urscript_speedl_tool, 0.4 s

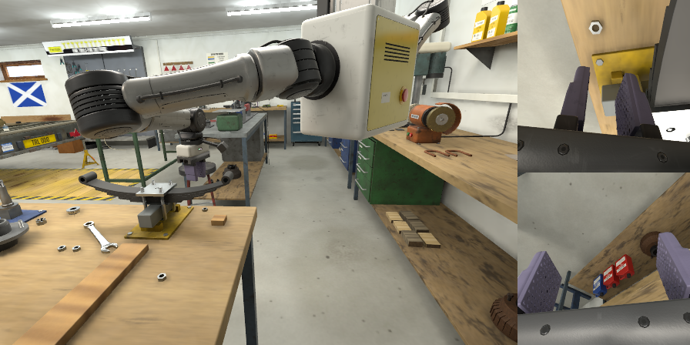R 381 47 1228, 0 100 0, 72 0 69, 94. L -210 253 791, -1 100 0, -44 0 -90, 28. Base. Camera 383, -1 30 95, 100 4 0

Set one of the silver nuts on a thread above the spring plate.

speedl(in_tool([0.000, 0.000, 0.000, 0.00, 0.00, 0.00]), a=5) # right
rq_move(0) # right
speedl(in_tool([0.020, -0.026, 0.085, 0.00, 0.00, 0.57]), a=5) # left
rq_move(178) # left
set_base([0.000, 0.000, 0.000])
